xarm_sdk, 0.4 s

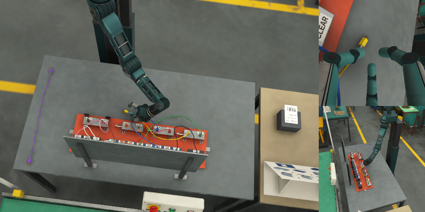R 380 190 54, -37 -65 -67, -92 14 37, 31, tips 0 -24 153, 21 12 153, -20 12 152. Base. Camera 1126 323 1927, -39 1 -92, -13 99 6
arm.set_servo_cartesian([380.4, 189.5, 53.9, 150.9, -40.3, -79.1])
arm.set_gripper_position(176)
arm.move_thumb(0.0, -23.8, 152.7)
arm.move_index(20.6, 11.9, 152.7)
arm.move_middle(-20.1, 11.6, 152.4)
base.move(0.0, 0.0, 0.0)

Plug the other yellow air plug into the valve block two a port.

arm.set_servo_cartesian([377.8, 185.5, 45.2, 151.3, -40.0, -79.2])
arm.set_gripper_position(177)
arm.move_thumb(0.0, -24.1, 152.5)
arm.move_index(20.4, 11.8, 152.6)
arm.move_middle(-20.0, 11.4, 152.4)
base.move(0.1, 0.0, 0.0)
